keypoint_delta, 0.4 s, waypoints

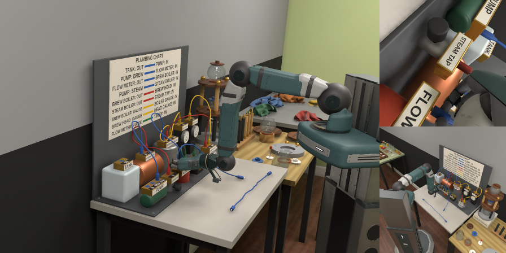R -17 678 1815, -49 21 84, -86 -1 -50, 1, tips 17 35 105, 18 57 108, 6 45 63. Base. Camera 777, 2 27 96, 100 -6 0

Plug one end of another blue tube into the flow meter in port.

R504517502497501498505501503t505527482i507474479m500500500 B500500500
